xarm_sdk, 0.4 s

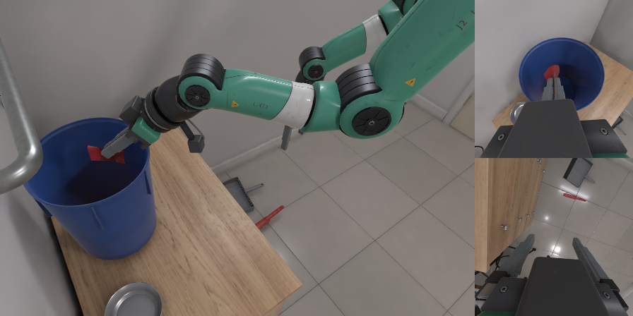R 273 36 122, 0 0 -100, 0 -100 0, 80. L 413 501 319, 59 42 -69, 59 -81 0, 2. Base. Camera -8 660 747, 41 -53 -74, -75 -66 6
right.set_servo_cartesian([272.9, 35.9, 121.9, -180.0, -0.1, 0.0])
right.set_gripper_position(850)
left.set_servo_cartesian([412.9, 500.8, 318.7, 179.9, -46.3, 36.0])
left.set_gripper_position(20)
base.move(0.0, 0.0, 0.0)

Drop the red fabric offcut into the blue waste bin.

right.set_servo_cartesian([272.7, 35.6, 122.1, -180.0, 0.0, 0.0])
left.set_servo_cartesian([465.6, 516.3, 292.1, 180.2, -36.2, 34.1])
left.set_gripper_position(5)
base.move(0.1, -0.1, 0.0)
